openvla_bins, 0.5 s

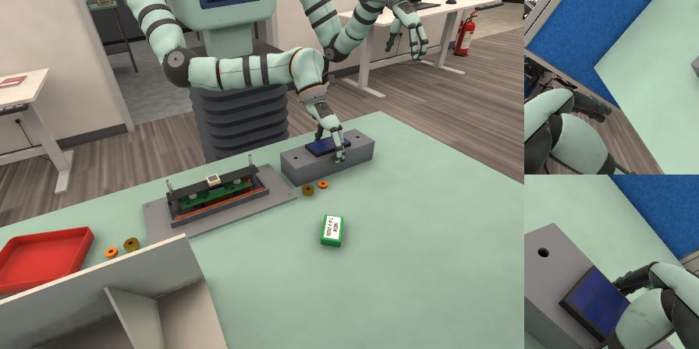R 160 -63 716, 9 79 60, 40 53 -75, 81, tips 13 -10 103, 18 89 104, 3 89 106. L 360 -315 763, 9 79 60, -40 -53 75, 81, tips 13 10 103, 18 -89 104, 3 -90 105. Base. Camera 1293, -9 -79 -60

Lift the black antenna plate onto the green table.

126 111 115 128 128 128 255 128 128 128 128 128 128 128 128 128 128 128 128 128 128 128 255 128 128 128 128 128 128 128 128 128 128 128 128
